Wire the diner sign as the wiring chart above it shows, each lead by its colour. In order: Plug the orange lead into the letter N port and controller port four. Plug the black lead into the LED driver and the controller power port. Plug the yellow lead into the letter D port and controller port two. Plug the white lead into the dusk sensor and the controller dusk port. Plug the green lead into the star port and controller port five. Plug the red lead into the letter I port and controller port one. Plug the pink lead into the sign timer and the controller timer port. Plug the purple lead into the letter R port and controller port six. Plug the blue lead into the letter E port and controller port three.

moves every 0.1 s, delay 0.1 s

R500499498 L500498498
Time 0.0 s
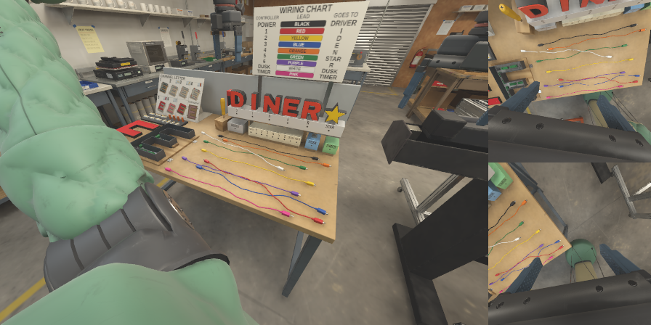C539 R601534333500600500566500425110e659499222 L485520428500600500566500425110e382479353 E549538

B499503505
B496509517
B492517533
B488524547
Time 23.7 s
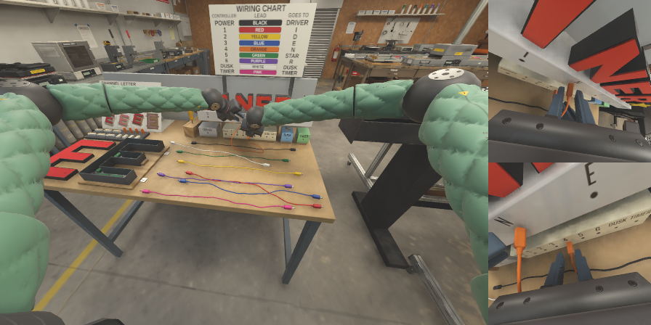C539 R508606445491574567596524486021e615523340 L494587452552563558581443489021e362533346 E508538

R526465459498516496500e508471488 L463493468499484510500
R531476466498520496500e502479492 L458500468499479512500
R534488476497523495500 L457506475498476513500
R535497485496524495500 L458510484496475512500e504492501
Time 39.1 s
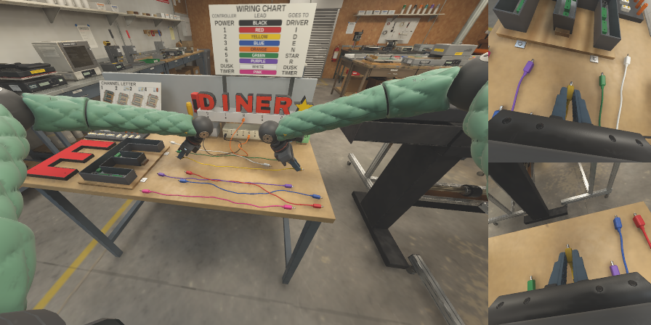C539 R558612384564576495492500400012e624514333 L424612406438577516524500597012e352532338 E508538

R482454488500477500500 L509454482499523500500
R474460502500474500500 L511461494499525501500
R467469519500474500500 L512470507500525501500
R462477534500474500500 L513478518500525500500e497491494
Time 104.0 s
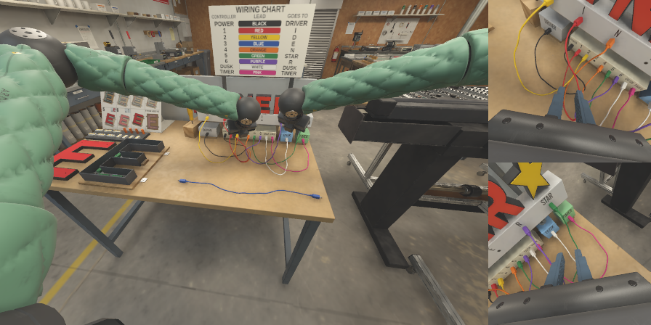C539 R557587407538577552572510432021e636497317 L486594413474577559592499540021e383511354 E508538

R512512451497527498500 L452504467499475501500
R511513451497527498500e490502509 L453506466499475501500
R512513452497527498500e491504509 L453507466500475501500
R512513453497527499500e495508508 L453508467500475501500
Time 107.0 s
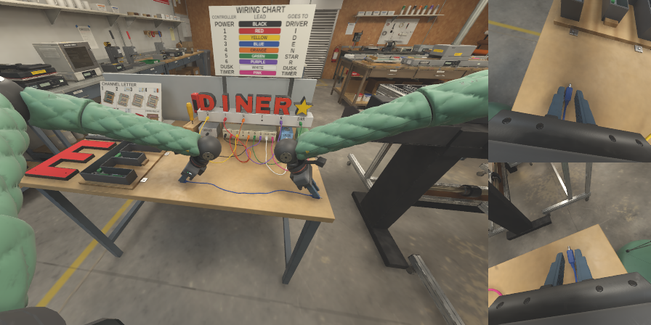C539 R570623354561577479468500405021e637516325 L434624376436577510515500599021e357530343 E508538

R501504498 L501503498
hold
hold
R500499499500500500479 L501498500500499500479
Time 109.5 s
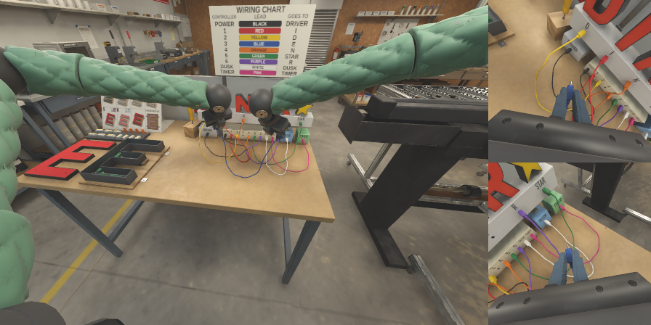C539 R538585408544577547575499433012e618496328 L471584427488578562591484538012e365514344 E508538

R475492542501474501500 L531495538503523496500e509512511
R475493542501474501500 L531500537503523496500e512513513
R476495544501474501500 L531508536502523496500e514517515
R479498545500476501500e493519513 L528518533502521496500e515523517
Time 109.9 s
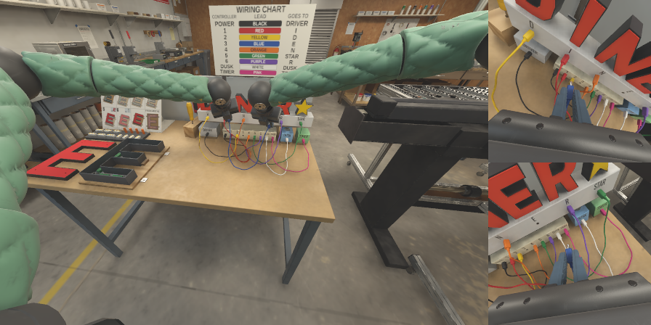C539 R526583427523577560594499466012e617499331 L484585443513576564598479505012e368517347 E508538

R487503538500483501500e492519513 L522533524501515497500e515527518
R494507530501489501500 L515544515501510498500e514529517
R498510523501493501500 L512548508501506499500
R501511518501496501500 L510543504500503500500
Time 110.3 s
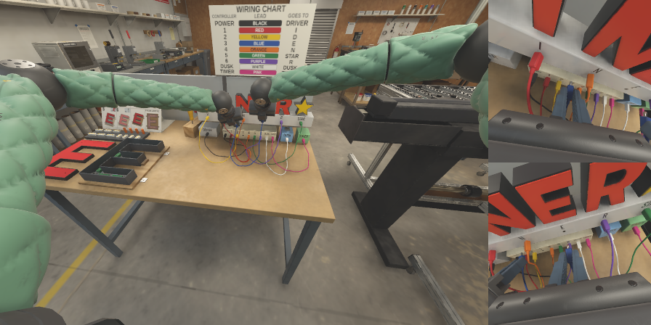C539 R522586441510577563599500484012e615505334 L492601451526574562596476488012e373527352 E508538

R502511515 L512537500500502500500
R502512513500499500500 L512531499
R502510509 L510522499
R502506505 L508514499
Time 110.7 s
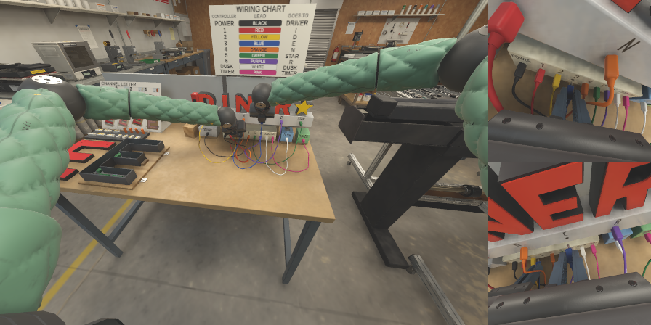C539 R523591447509577563599500486012e613509337 L496615452527574561596476486012e377535356 E508538

R502502502 L505506498
hold
hold
hold
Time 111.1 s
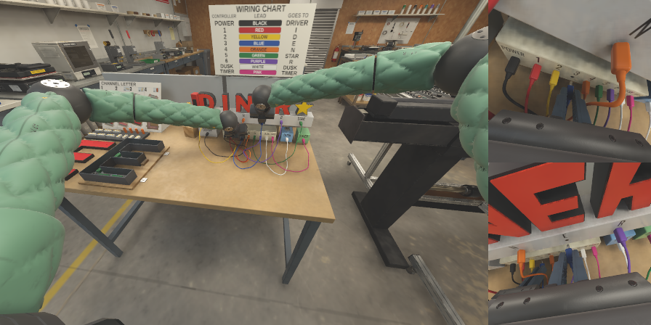C539 R523592448509577564599500486012e613510337 L497617451527574561596476486012e378536357 E508538

hold
R501498501 L501499501
R501498502 L501498503
R501498503 L501498504
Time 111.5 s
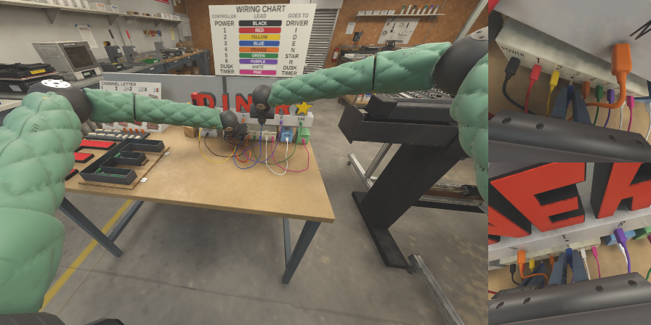C539 R523592449509577564599500486012e613510337 L497617452527574561596476486012e378536357 E508538

R502498503 L501498504e510500505
R502498504 L501498504e510500505
R502498504 L502497504e509503505
R501498504 L501499504
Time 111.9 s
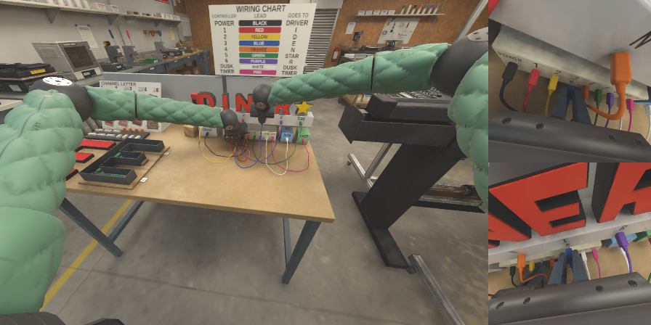C539 R523592451509577563599500486012e612511338 L497617454528575561596476486012e379535358 E508538

R502498504 L501499505
R502498505 L501499506
R502498507 L501499507
R502498508 L501499509
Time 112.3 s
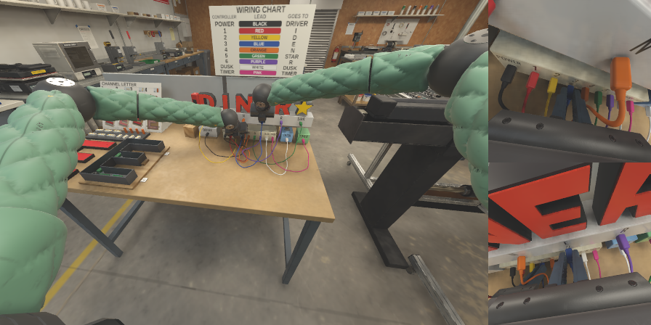C539 R524592453509578563599500486012e611512339 L498617456528575560596476486012e381535359 E508538

R502498509 L501499510
hold
hold
R501498501 L500499502
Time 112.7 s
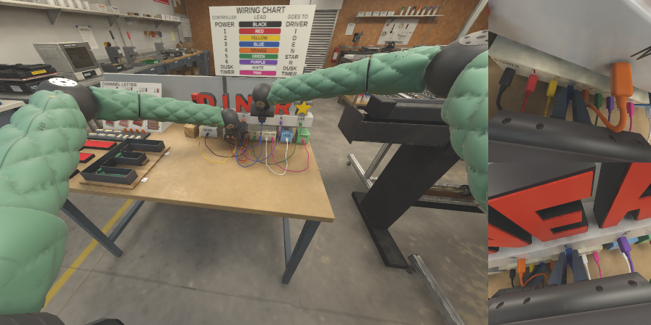C539 R524592454509578562599500486012e611512340 L498617458528575560596476486012e381536360 E508538

R501498499502500500510 L500499499501499500510
R501498498502500500509 L500499498501499500509
hold
hold
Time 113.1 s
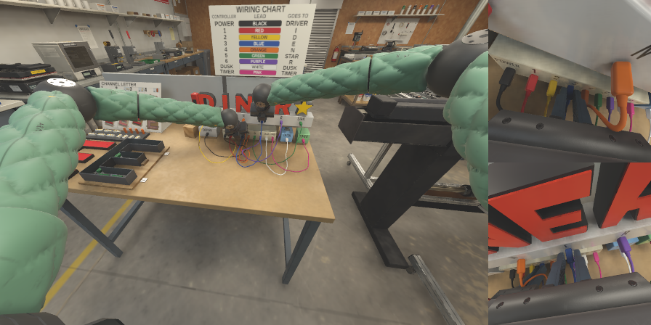C539 R524592453509577564599500486021e611512338 L497617457527574561596476487021e380536358 E508538

L501496497
R500494495 L498490493
R500490492 L496484487
R499486488 L492475480
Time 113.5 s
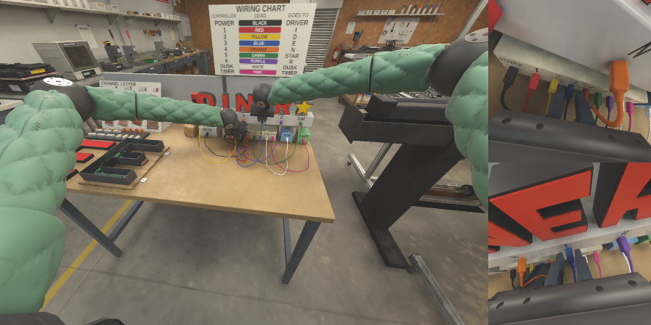C539 R523590452509576564599500486021e612510337 L496614454527574561596476487021e378534357 E508538

R499483484500500500504 L489467473500500500504
R501480477 L486461467e481482485
R503478470500500500512e509488491 L483458463500500500512
R506479461e514487487 L480458460
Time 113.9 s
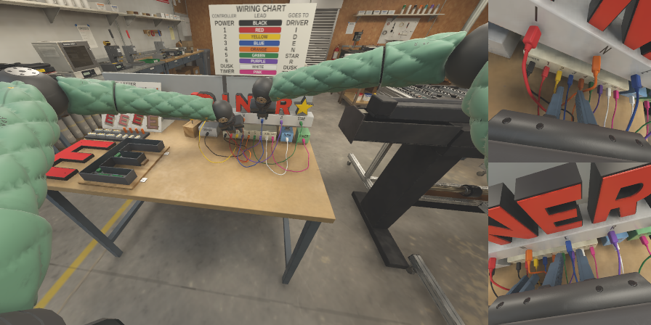C539 R523582442509576564599500486033e616504333 L490599441527574562596475487033e367526348 E508538

R508481455499500500511e518488485 L479460460499500501511
R511484451e521490483 L478462461
R513484448500500500509e523488480 L477462462499500500509
R512487449e522491481 L477467464
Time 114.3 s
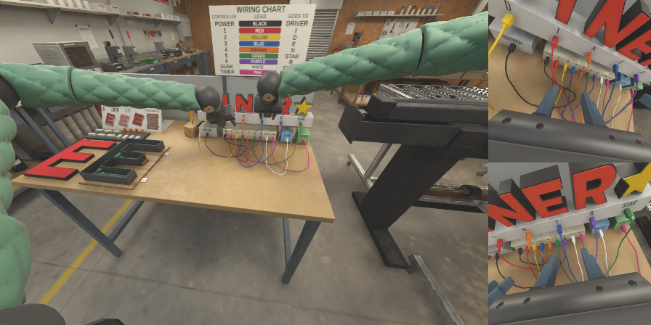C539 R527575423509576564599500486053e626496324 L480583425527574561596476487053e353520337 E508538

R511487453499500500505e519493483 L479470467500500500505
R510489461e515495486 L483476473
R509492469e511497490 L487481479
R506495479 L492486486
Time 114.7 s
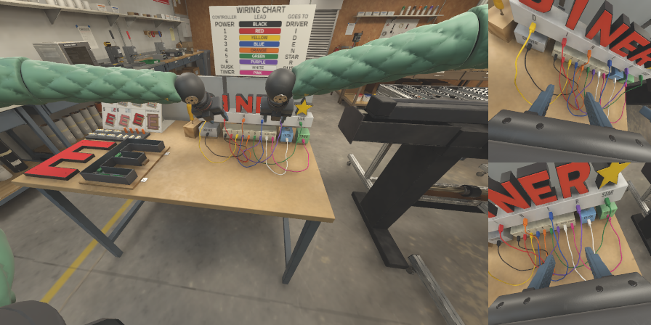C539 R531571407509576564599500487058e634492316 L473572414527574562596476487058e344518327 E508538

R504497486 L495491490
R502498493
R501498497500500500503 L500497498500500500503
hold
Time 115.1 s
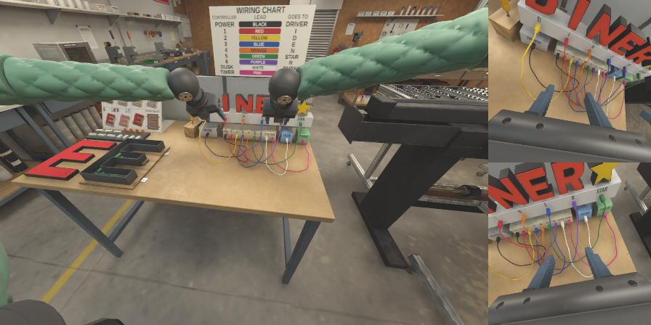C539 R532571403509577564599500487058e636492314 L471571412527574561596476487058e342518325 E508538

hold
L501498498
hold
hold
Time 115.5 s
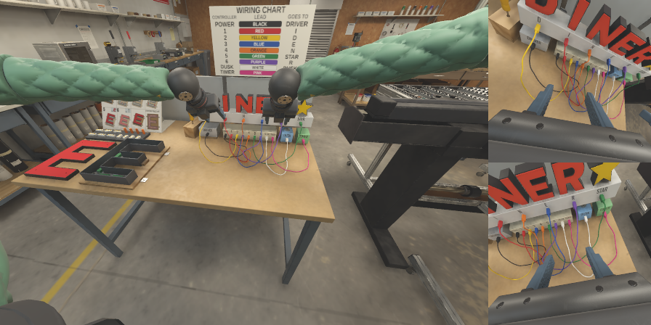C539 R532570403509577564599500486061e636492314 L471571412527574561596476487061e342518325 E508538

hold
R506505505500500500495
R513512512500500500485
R522521522
R529529530500500500481e508525509
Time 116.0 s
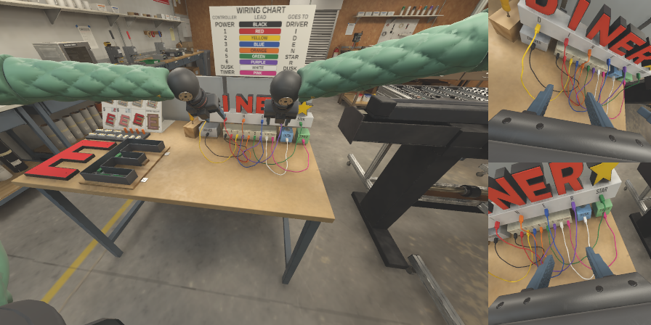C539 R535574407509577564599500487046e639496316 L471571412527574561596475487061e342518325 E508538

R534534535e507528510
R535536537501500500491e506530511
R532536536e504531512
R529535535501500501496e501531514
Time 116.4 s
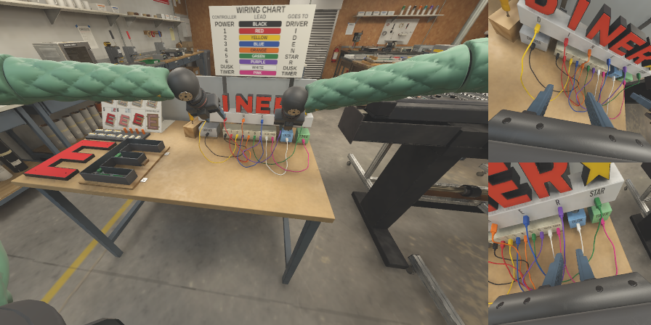C539 R549589422509577563599500486025e642507318 L471570412527574561596476487061e342518324 E508538

R523535533e496529516
R518534532500500500500
R510531527
R506527524
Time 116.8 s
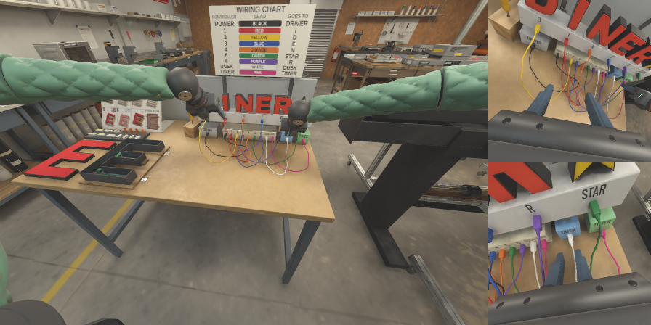C539 R558604437509577563599500486021e640516323 L471570411527574561596476487061e342517324 E508538

R503523519
R503517515
R502512510
R501509507
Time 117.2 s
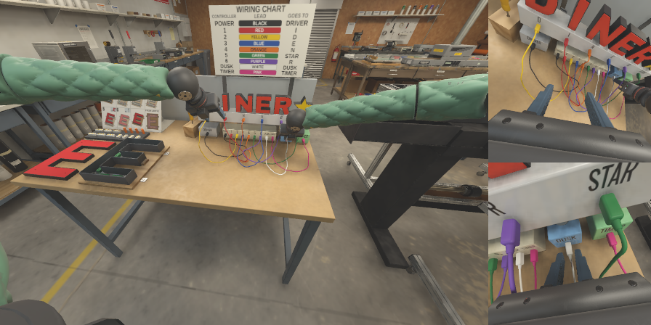C539 R559614445509577563599500486021e638522327 L471570411527574561596476487061e342517324 E508538

R501505504
R501501501
hold
hold
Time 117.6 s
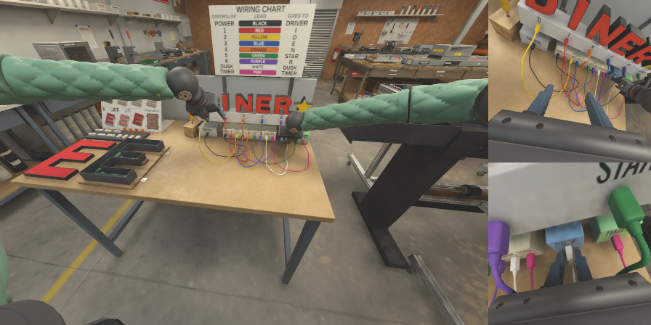C539 R559616447509577564599500486021e637524328 L471570411527574561596476487061e342517324 E508538

R501498499500500500479
hold
hold
hold
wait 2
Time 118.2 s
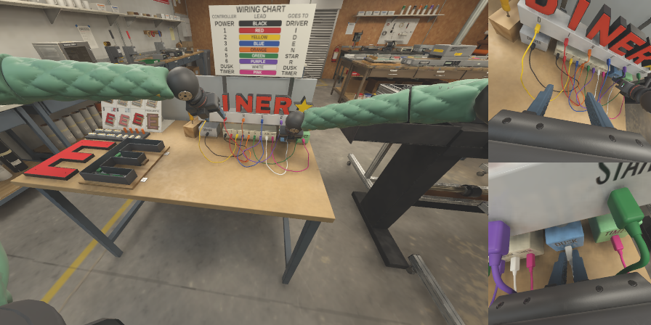C539 R559616447509577564599500486012e637524328 L471570411527574561596476487061e342517324 E508538

hold
R501499500
R501499501
R501499502
R501499503
R501499504
R502499504
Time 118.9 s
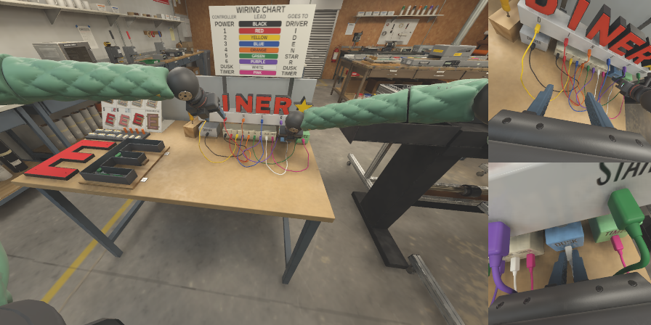C539 R559616448509577563599500486012e636524329 L471570412527574561596476487061e342518325 E508538

hold
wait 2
R501499501
R501499499501500500510
R501499499501500500509
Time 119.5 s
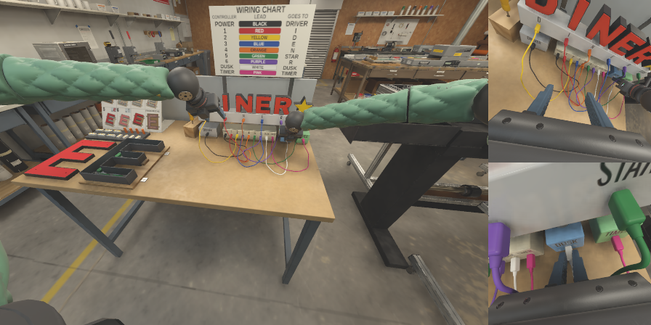C539 R559616447509577563599499486012e637524329 L471570412527574561596476487061e342518325 E508538

hold
hold
R501497497
R500491492
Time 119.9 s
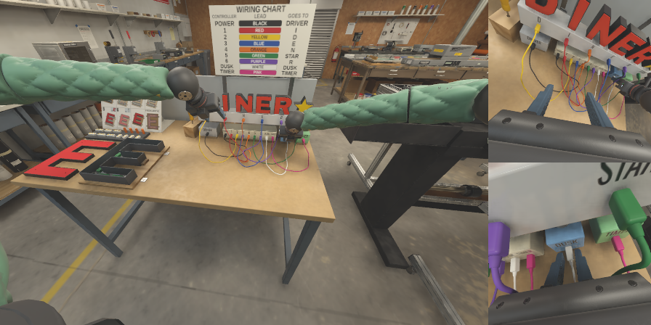C539 R559616447509577564599500486021e637524328 L471570411527574561596476487061e342517324 E508538

R499482485
R497469474e505483491
R497459465500500500507e509476485
R500453458e515475479
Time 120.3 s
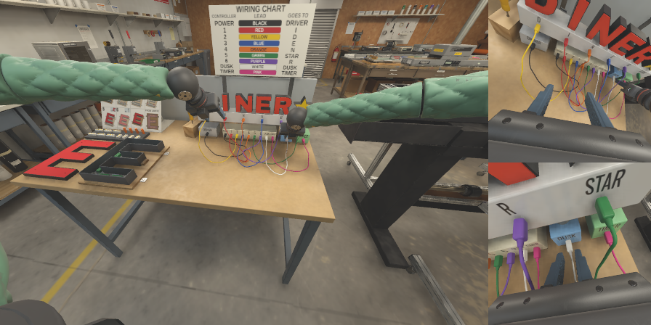C539 R558605437509576564599500486021e641516322 L471570411527574561596476487061e342517324 E508538

R504453454500500500518e518477475
R509455452e522478470
R513456450499500500511e524480466
R515459452e524484466
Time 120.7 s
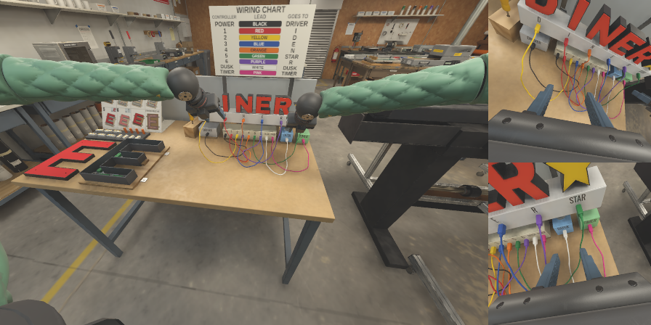C539 R561586418509576564599500487050e652505308 L471570411527574561596476487061e342518325 E508538

R515463455499501500508e522488468
R514469461e519490471
R511476469500500500500e514494477
R508483478e509497485
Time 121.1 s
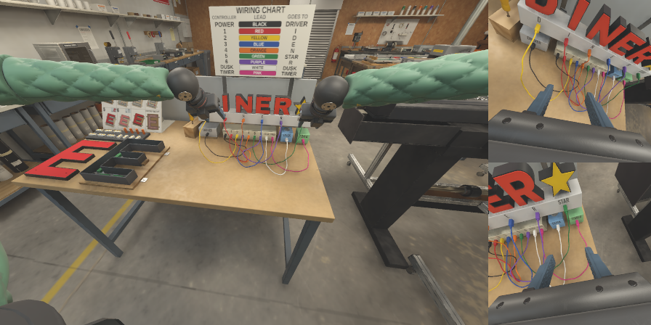C539 R566573402509576564599500486058e660500294 L471570412527574561596476487061e342518325 E508538

R505489486
R502494494
R501498497499500500503
hold
